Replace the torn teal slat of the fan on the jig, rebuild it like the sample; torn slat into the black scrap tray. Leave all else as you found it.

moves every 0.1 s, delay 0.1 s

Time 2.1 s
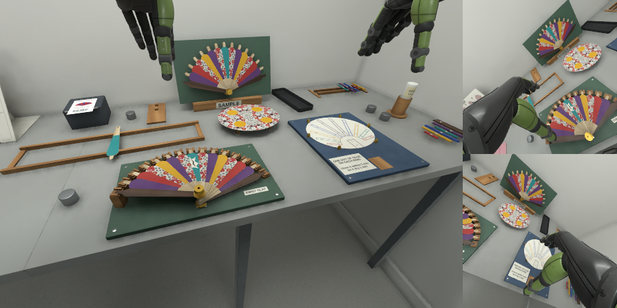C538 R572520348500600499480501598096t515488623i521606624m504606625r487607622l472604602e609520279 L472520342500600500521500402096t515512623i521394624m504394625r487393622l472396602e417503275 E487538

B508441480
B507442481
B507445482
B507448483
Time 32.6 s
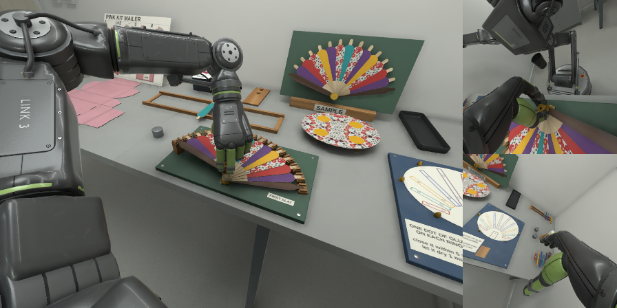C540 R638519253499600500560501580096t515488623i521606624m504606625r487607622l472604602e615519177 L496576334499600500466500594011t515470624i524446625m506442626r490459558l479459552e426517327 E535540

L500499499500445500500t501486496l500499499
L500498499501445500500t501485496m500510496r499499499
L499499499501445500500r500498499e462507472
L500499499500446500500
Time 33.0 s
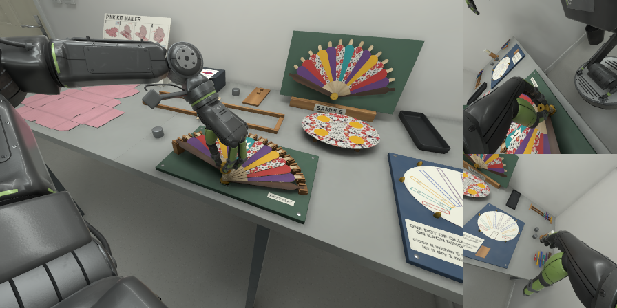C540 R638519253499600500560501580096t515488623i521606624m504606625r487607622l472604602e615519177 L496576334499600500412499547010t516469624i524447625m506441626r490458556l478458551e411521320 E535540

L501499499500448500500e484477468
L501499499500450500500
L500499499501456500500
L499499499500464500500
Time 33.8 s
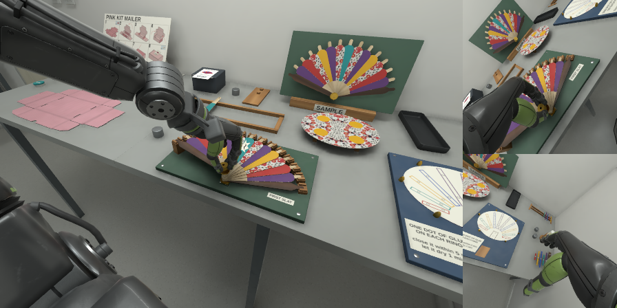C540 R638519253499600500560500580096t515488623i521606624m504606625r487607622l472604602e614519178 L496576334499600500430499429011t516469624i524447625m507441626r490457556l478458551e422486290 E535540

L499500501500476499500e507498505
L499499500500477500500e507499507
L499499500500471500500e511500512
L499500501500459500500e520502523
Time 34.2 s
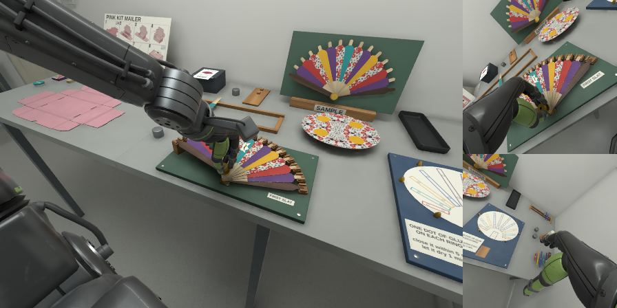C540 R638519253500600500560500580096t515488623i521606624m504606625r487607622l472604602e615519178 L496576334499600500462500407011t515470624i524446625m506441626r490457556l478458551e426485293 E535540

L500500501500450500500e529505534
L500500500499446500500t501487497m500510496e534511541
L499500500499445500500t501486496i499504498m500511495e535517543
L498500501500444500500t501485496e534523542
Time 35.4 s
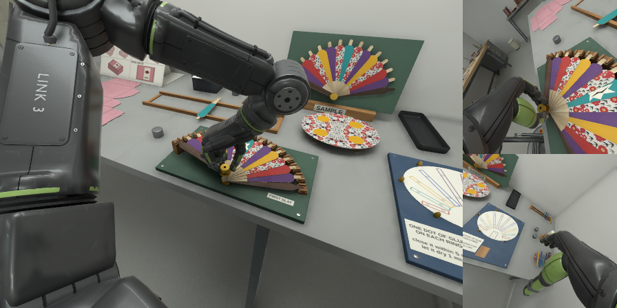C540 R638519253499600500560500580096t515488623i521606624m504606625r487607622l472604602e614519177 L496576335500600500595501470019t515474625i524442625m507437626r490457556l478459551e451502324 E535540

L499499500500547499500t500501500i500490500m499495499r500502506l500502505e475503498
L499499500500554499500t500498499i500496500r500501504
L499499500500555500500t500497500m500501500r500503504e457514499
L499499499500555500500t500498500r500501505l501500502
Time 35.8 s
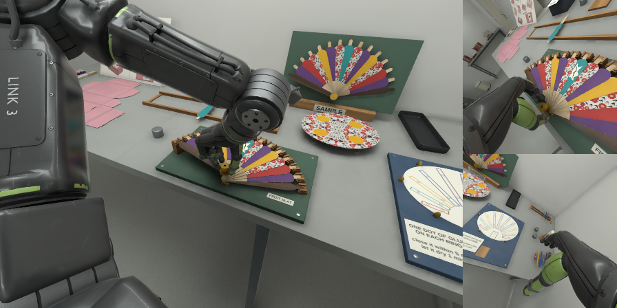C540 R638519253499600500560500580096t515488623i521606624m504606625r487607622l472604602e615520178 L496576335500600500548500412028t515475624i524432625m506432625r490459561l478461556e436505324 E535540

L499499500500554500500
L499499500500554500500l501500502
L499499499500552500500l500500502e444551492
L499499500500550499500r500500501
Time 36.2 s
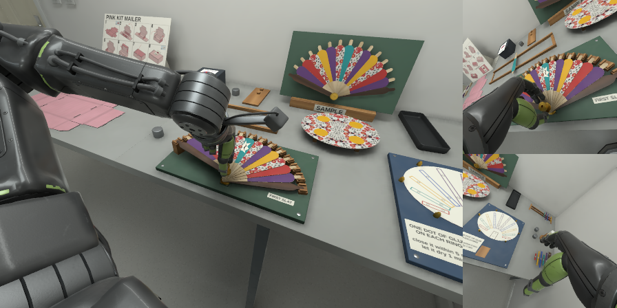C540 R638519253499600500560500580096t515488623i521606624m504606625r487607622l472604602e615519178 L496576334499600499470499405027t515474625i524432625m506432625r490460565l479461558e412522321 E535540

L500500500500549499500
L500500500501547500500l500500501
L500499500501546500500
L499499500500546500500
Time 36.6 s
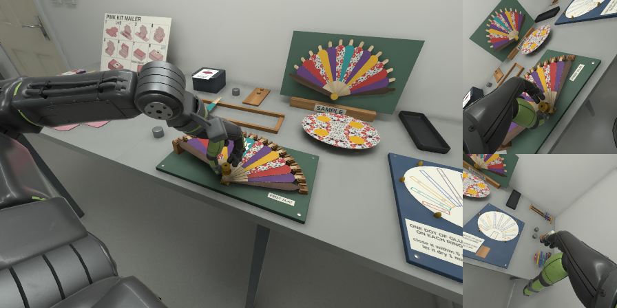C540 R638519253500600500560500580096t515488623i521606624m504606625r487607622l472604602e615519178 L497576334499600500414499448027t515474625i524432625m506432625r490460566l478461559e400539317 E535540

L499499500500546500500
L500500501501547500500
L500500501501547500500e513489511
L499499500500548500500
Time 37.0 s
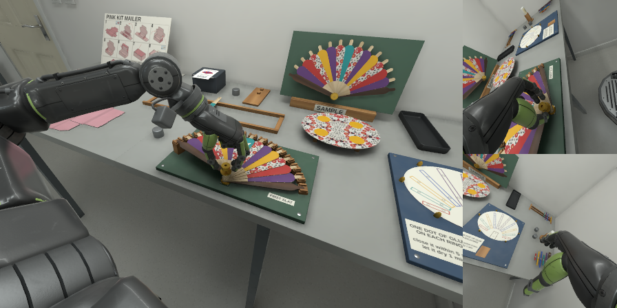C540 R638519253500600500560500580096t515488623i521606624m504606625r487607622l472604602e615519178 L496576335499600500400499507027t515474625i524432625m506432625r490460566l478461560e401539318 E535540

L499499499500551500500
L500499500500553499500
L500500500500555499500
L499500499500556500500e543486522
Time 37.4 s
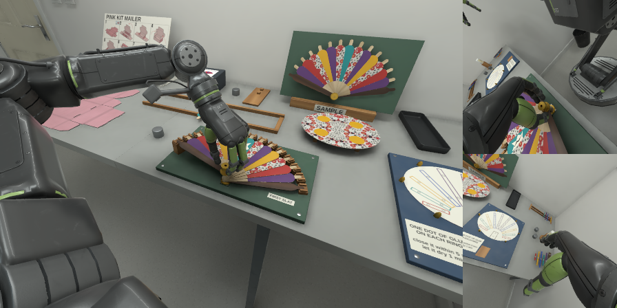C540 R638519253500600500560500580096t515488623i521606624m504606625r487607622l472604602e615519177 L496576335499600500442499581027t515474625i524432625m506432625r490460566l478461560e417529327 E535540

L499500499500555500500
L500500499500555500500e546479512
L500499500500555500500e545474506
L499499500500555500500e540479503
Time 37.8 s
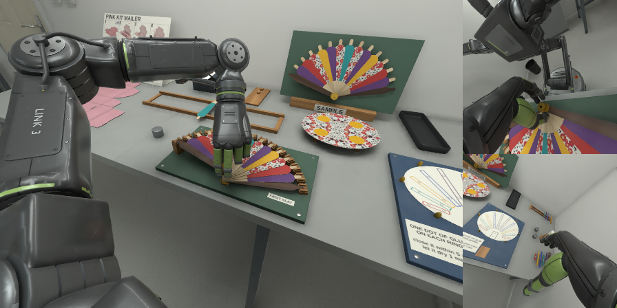C540 R638519253500600500560501580096t515488623i521606624m504606625r487607622l472604602e615519177 L496576334499600500511500599027t515474625i524432625m506432625r490460566l478461560e432524332 E535540

L499500499500555500500e534482500
L499500499500554500500t500496500i500503500m500504500
L499499500500540500500t500494500i500504500m500505500
L499499500500521500500i500504500m500505500
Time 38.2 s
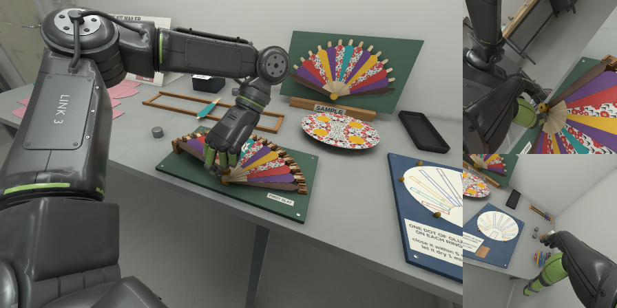C540 R638519253499600500560500580096t515488623i521606624m504606625r487607622l472604602e614519177 L496576334499600500582501557021t515471625i524435625m506435625r490460566l478461560e448516333 E535540

L499499500500508500500t500495500i500505500m500505500
Lt500495500i500505500m500505500
Lt500500499i500505500m500501500
Lt500500499i500505500
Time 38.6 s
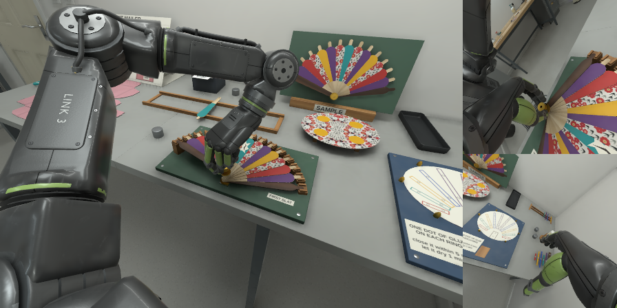C540 R638519253499600500560500580096t515488623i521606624m504606625r487607622l472604602e615519177 L496576334499600500586501551015t515469625i524440625m507438626r490460566l478461560e449516333 E535540

L498500499500498499500i500505500
L498500499501481499500t500497499i499500499m500502499
L499499500501459500500t501491498i499501499m500504498r500500499l501500499
L499499500500447500500t501487497i499502499m500506498r500500497l501500497
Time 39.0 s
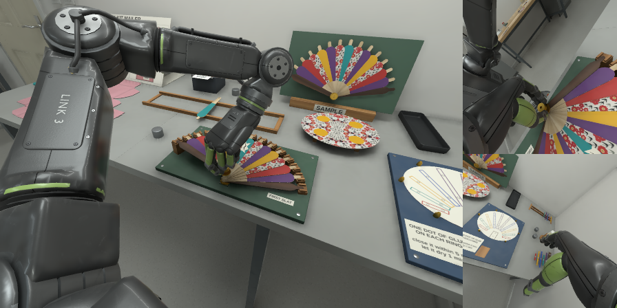C540 R638519253499600500560500580096t515488623i521606624m504606625r487607622l472604602e614519177 L496576334499600501567500575014t515469624i524442625m507438625r490460566l479461559e445516333 E535540

L499499500500445499500i499503499
L499498500500445499500i499505499m499507498r500500497
L499498499500445500500t501491497i499504498r500500497l501500498
L499499499500445500500t501490497i499505498m499508496r500500497l501500498
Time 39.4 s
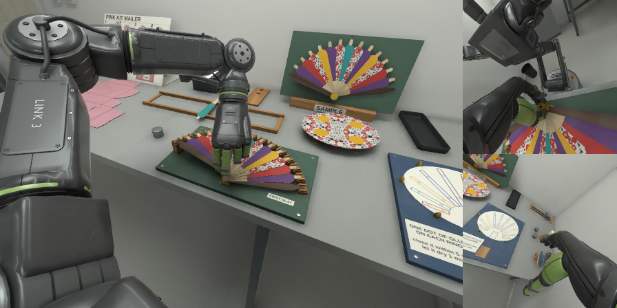C540 R638519253499600500560500580096t515488623i521606624m504606625r487607622l472604602e615519177 L496576334499600501489499599012t515467624i523442625m506438626r490460562l479461556e431519330 E535540

L499499499500446500500t501488496m500508496r500500497l500500498
L500498500500446500500t501486496r500500497l500500498
L500498500500445500500m500508497l500500498
L500498499500447499500r500499497l500499498
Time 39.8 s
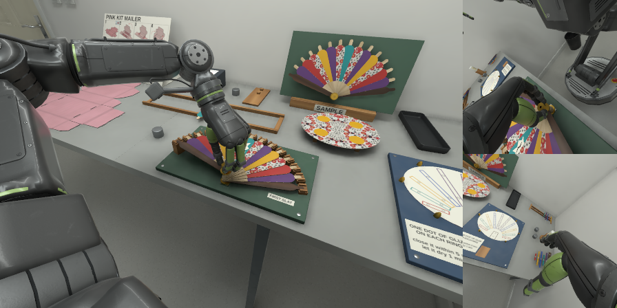C540 R638519253499600500560500580096t515488623i521606624m504606625r487607622l472604602e615519177 L496576335499600500419499559012t515467624i523443625m507439625r491460559l479461554e411524322 E535540

L500499499500451499500l500499498
L500499499500454500500e477509481
L501498499500455500500
L501498499500457500500r499499499l500499499e493482482
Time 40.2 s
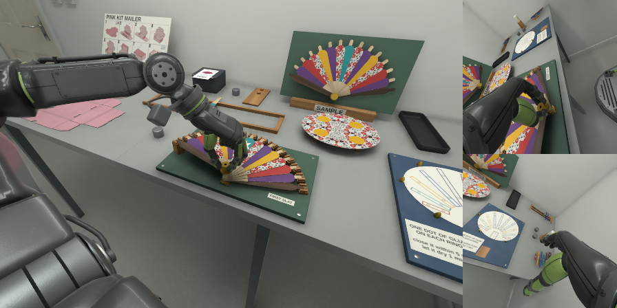C540 R638519253500600500560500580096t515488623i521606624m504606625r487607622l472604602e615519177 L496576334500600500400500492012t515467624i523443625m507438625r491460557l479460552e400529314 E535540

L500499500500459500500
L500499500500459500500t501489497i500504499m499508497r499498499
L500499500500460500500t501491497i500503499m499507497
L500499500499460500500
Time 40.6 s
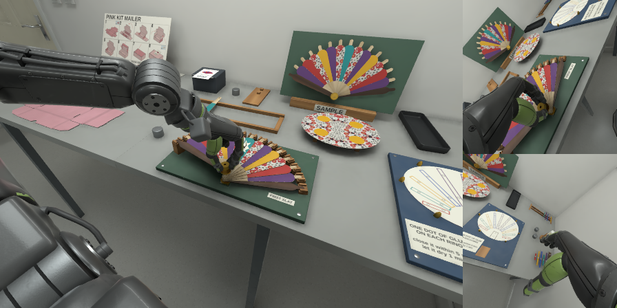C540 R638519253500600500560500580096t515488623i521606624m504606625r487607622l472604602e615519178 L496576334500600500423500436012t515467624i524443625m506438625r490458556l478459551e404511306 E535540

L500499500499460500500r500499500e533460495
L500499501500458500500e535473507
L499499501500452500500t501489497e543480516
L499500501500446500500t501488497i499504499m500508497e549487524
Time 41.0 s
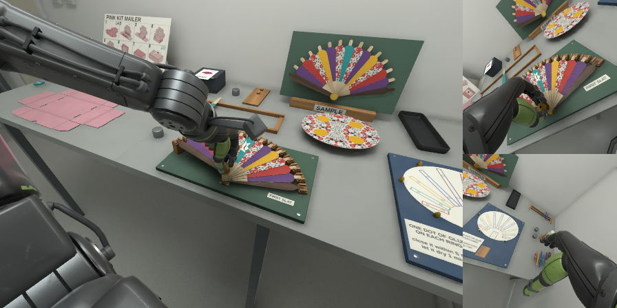C540 R638519253500600500560500580096t515488623i521606624m504606625r487607622l472604602e615520178 L496576335499600500477500403012t515468624i524443625m506439625r490457556l478459551e420497307 E535540

L500500501500444500500t501486496m500509497e551498531
L500500500500444499500e547508533
L498500500500444500500m499509496e542515532
L498500500499445500500t501487496e538510521
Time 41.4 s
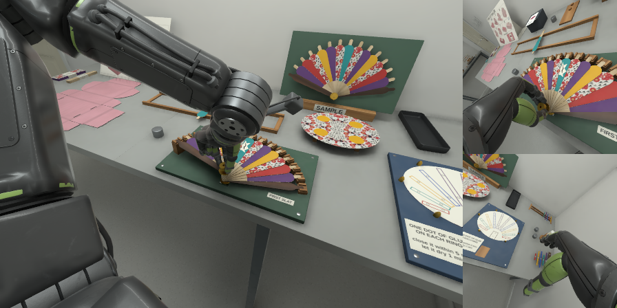C540 R638519253500600500560500580096t515488623i521606624m504606625r487607622l472604602e614519178 L496576335500600501558500418012t515467624i524443625m506438626r490457556l478459551e440499320 E535540

L498500500499445500500e534502510
L498500500500452500500t500492498i499503499m500506498e524504508
L498500500500470501500t500499500i500501500m500501500
L498499500500486500500t500502500i500498500m501498500e504505504
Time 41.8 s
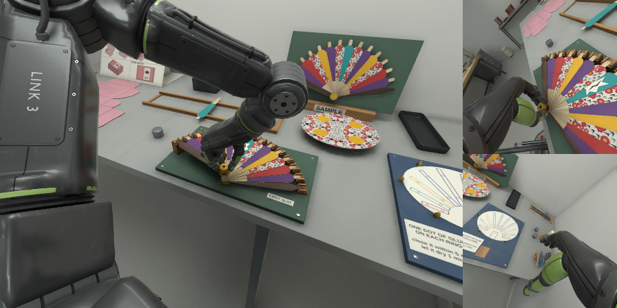C540 R638519253499600500560500580096t515488623i521606624m504606625r487607622l472604602e614520177 L496576334500600500595500468012t515467624i524443625m506439626r490457556l478459551e450501323 E535540

Lt500503500i500496500m500496500
L498500500500508500500t500506500i500491500m500494500r500501501l500501501
L499500500500530500500t500506500i500492500m500495500r500502504l501502503
L499499500500548499500t500504500m500497500l501502505e474503498
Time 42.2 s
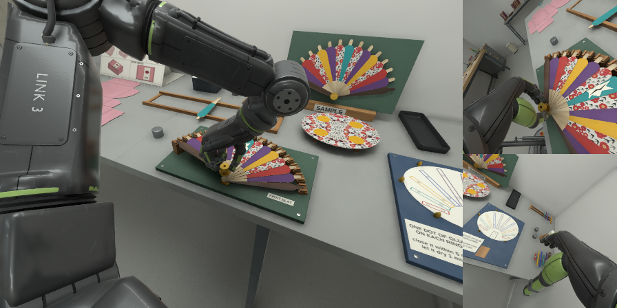C540 R638519253499600500560501580096t515488623i521606624m504606625r487607622l472604602e614519177 L496576334499600500590501457025t515473625i524435625m506433626r490458557l478460552e449502324 E535540

L499499500500555499500t500501500r500501507
L499499500500555499500t500499500m500501500
L499499500500555500500r500500504l500500502e449522498
L499499500500554500500r500500502l500500502
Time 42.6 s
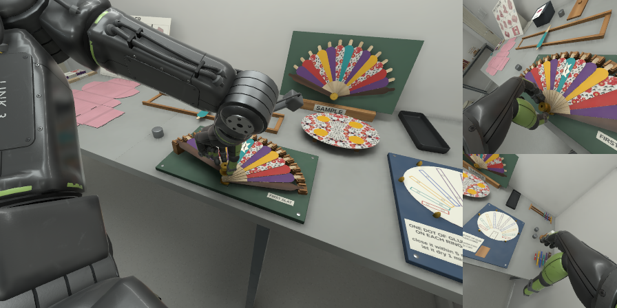C540 R638519253499600500560500580096t515488623i521606624m504606625r487607622l472604602e615520178 L496576335500600500528500404026t515474625i524433625m506433626r490459564l479461556e431508324 E535540

L499499500500553500500r500500502
L499499500500552500500l500500502
L499499499500550499500e453556490
L499499500501549499500
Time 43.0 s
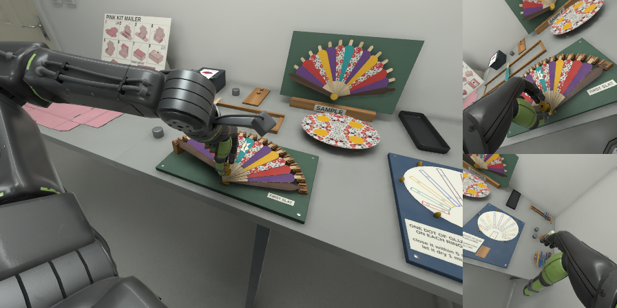C540 R638519253499600500560500580096t515488623i521606624m504606625r487607622l472604602e615519178 L496576334499600499461499408026t515474624i524433625m506433626r490459566l478461558e413521321 E535540

L499499501501547500500l501500501
L500500500500546500500
L500500500500546500500
L500499500501546500500
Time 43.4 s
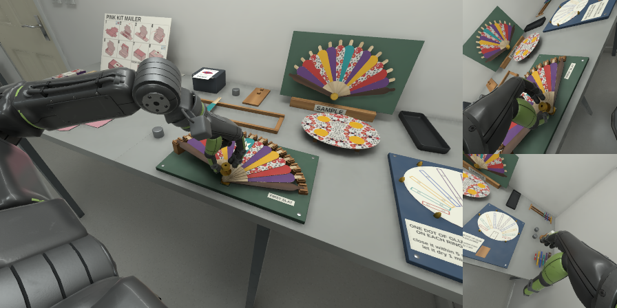C540 R638519253500600500560500580096t515488623i521606624m504606625r487607622l472604602e615519177 L496576334499600499407499464026t515474624i524433625m506433626r490459566l479461559e400541317 E535540

L500499500501547500500
L499500500500547500500
L499500500500548500500e519486515
L499499500500551500500
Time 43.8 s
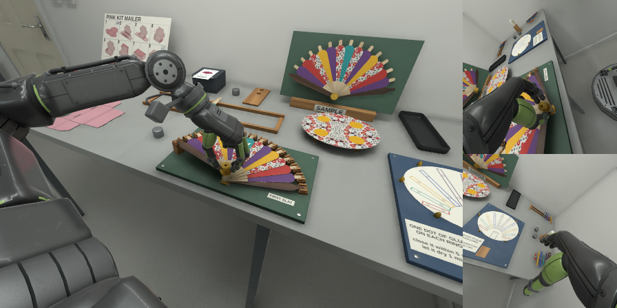C540 R638519253500600500560500580096t515488623i521606624m504606625r487607622l472604602e615519177 L496576334499600500406499533026t515474624i524433625m506433626r490459566l479461559e405536321 E535540

L500499500500554499500
L500499500500555499500
L500500499500555500500
L500500499500555500500
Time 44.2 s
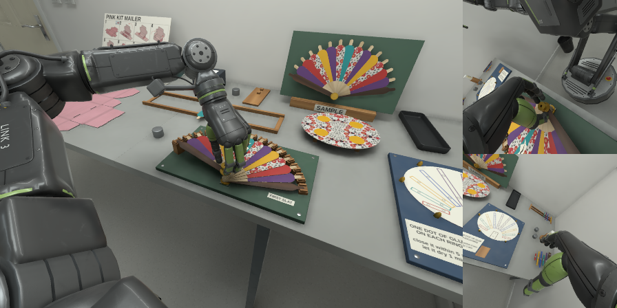C540 R638519253500600500560500580096t515488623i521606624m504606625r487607622l472604602e615519177 L496576334499600500460499592026t515474624i524433625m506433626r490459566l479461559e422527330 E535540

L499500499500555500500e545480512
L499500499500555500500e544477507
L499499499500555499500e540480503
L499499500500556499500e535482500
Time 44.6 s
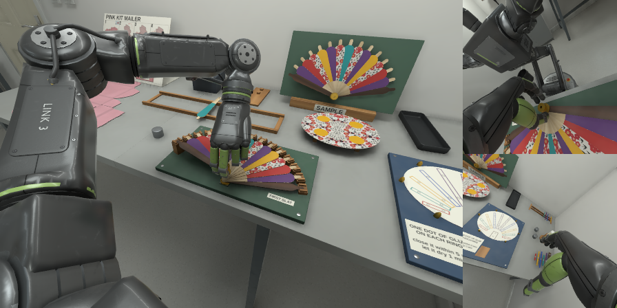C540 R638519253500600500560500580096t515488623i521606624m504606625r487607622l472604602e615519177 L496576334499600500531500595026t515474624i524433625m506433626r490459566l479461559e436521333 E535540

L499499500501554500500t500496500i500502501m500504500
L499499500501539500500t500494500i500504501m500506500
L499500499500521500500
L499500500500508500500t500495500i500507500m500506500
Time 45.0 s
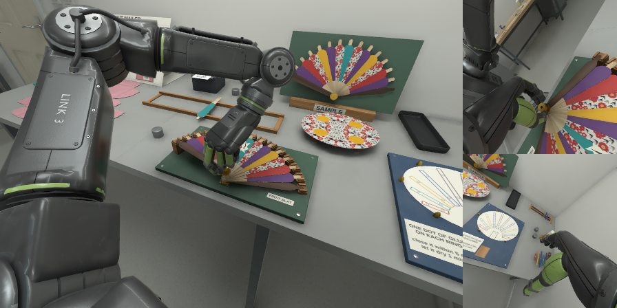C540 R638519253499600500560500580096t515488623i521606624m504606625r487607622l472604602e614519178 L496576335500600501584500555019t515470625i524435626m506437626r490459566l479461559e447516333 E535540

L499500500500502500500t500500499i500507500m500501500
Li500507499m500501499
Lt500500499i500507499
Li500503499m500502499
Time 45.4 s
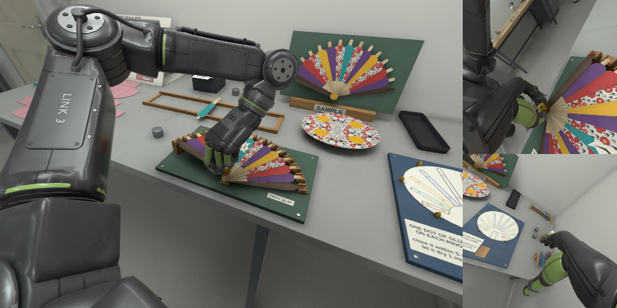C540 R638519253499600500560500580096t515488623i521606624m504606625r487607622l472604602e615519177 L496576334500600500586500551015t515471624i524443626m506439625r490459566l479461559e448516333 E535540

Lt501492499i499503499m500504499r500500499l500500499
Lt501488497i499504498m500506498r500500497l500500497
L499499499500491500500t501491498i499503499m500504499
L498499499500470500500t501491498i499504499r500500497
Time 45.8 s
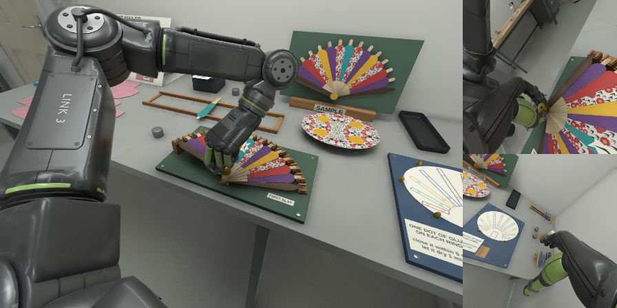C540 R638519253499600500560500580096t515488623i521606624m504606625r487607622l472604602e614519177 L496576334499600500583500556013t515469624i524444625m506440625r490459564l479461557e448516333 E535540

L498499500500452500500t501490498i499505499m500505498r500500497l501499498
L499498500500446500500i499505498l501499498
L499498500500445499500t502489497i499506498m499507497r500500497l501499498
L499498500500445499500t502487496r500500497l500500498
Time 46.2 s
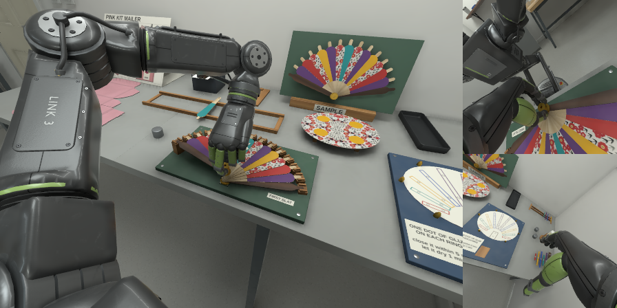C540 R638519253499600500560501580096t515488623i521606624m504606625r487607622l472604602e614519177 L496576334499600500521500598012t515469624i524444626m507440626r490459561l479460555e437517331 E535540

L499498499500445500500t502486495m499508496l500500498
L499498499500445500500i498507498r500499497l500500498
L500498499500445500500t502487496i498507497l500499498
L500498499501445500500
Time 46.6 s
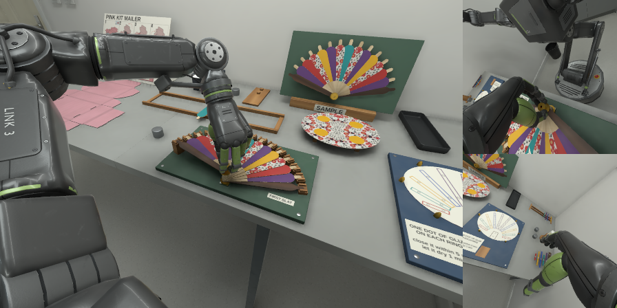C540 R638519253499600500560501580096t515488623i521606624m504606625r487607622l472604602e615519177 L496576334499600500441500581011t515468624i524444626m506440625r490459558l479460552e418522325 E535540

L500498499501446500500
L500498499500449499500m500507497r499499499l500499499
L500499500500452499500
L500499500500455500500
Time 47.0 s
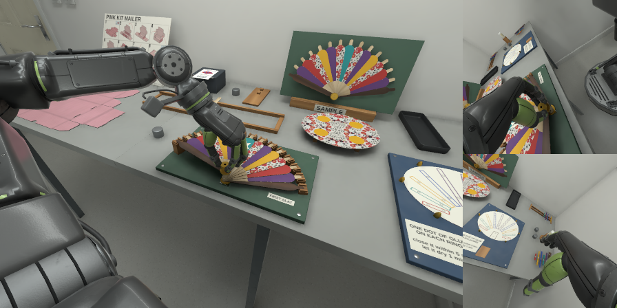C540 R638519253499600500560500580096t515488623i521606624m504606625r487607622l472604602e615519177 L496576335500600500401500516011t515468624i524444625m506440625r490458557l478458551e403529316 E535540

L501498499500457500500e490490483
L501499499500458500500
L500499500500459500500
L500499500500460500500
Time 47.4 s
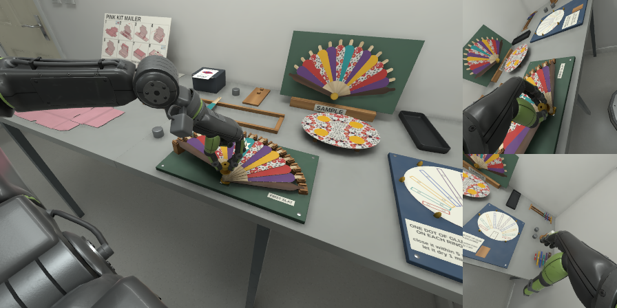C540 R638519253500600500560500580096t515488623i521606624m504606625r487607622l472604602e615519178 L497576334500600500411500455011t514469624i524444625m506440625r490458556l478458551e401520309 E535540

L500499500499460500500t503489497i498505498m500506498r500499499
L500499500499459500500t503491498m500505498
L500499500500458500500e535464500
L499499500500453500500e541476512
